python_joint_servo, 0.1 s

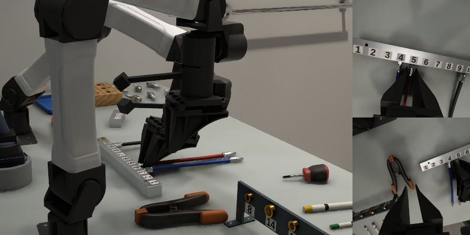R joints 19 -1 106 76 90 23, 267 -210 919, -2 0 -100, 8 100 0, 21. L joints 48 49 62 80 78 53, 274 -44 823, -28 0 -96, -10 99 3, 19. Camera -97 -1124 1278, 36 88 -30, 93 -37 2
right.servo_j([0.328, -0.013, 1.847, 1.323, 1.564, 0.406])
right.gripper.move(0.021)
left.servo_j([0.841, 0.856, 1.079, 1.402, 1.361, 0.925])
left.gripper.move(0.019)

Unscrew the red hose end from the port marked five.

left.servo_j([0.816, 0.745, 1.297, 1.195, 1.270, 0.880])
left.gripper.move(0.025)
